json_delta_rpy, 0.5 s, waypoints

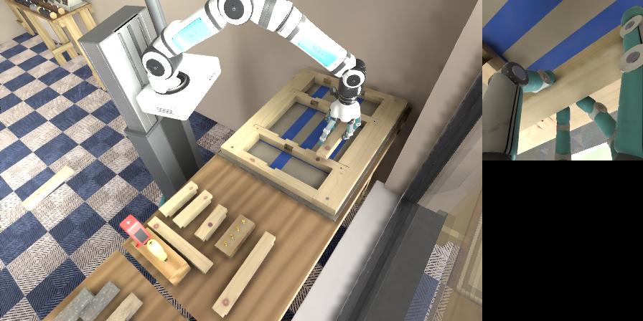R 702 91 115, 0 -1 -100, 95 -30 0, 35, tips 0 -27 146, 94 -31 143, 15 20 145, -14 20 146, -89 -30 145. Base. Camera 714 -716 900, -32 55 -77, 92 37 -11

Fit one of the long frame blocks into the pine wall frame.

{"arm": {"position": {"x": 6.4, "y": 43.2, "z": -17.0}, "rotation": {"roll": 0.3, "pitch": -0.1, "yaw": 0.0}, "grip": 0.13, "thumb": {"thumb_x": 0.0, "thumb_y": 23.2, "thumb_z": -13.0}, "index": {"index_x": 0.7, "index_y": 0.2, "index_z": -0.4}, "middle": {"middle_x": -2.7, "middle_y": -17.9, "middle_z": -8.0}, "ring": {"ring_x": 2.0, "ring_y": -21.0, "ring_z": -9.0}, "little": {"little_x": 0.2, "little_y": 0.6, "little_z": 0.1}}}
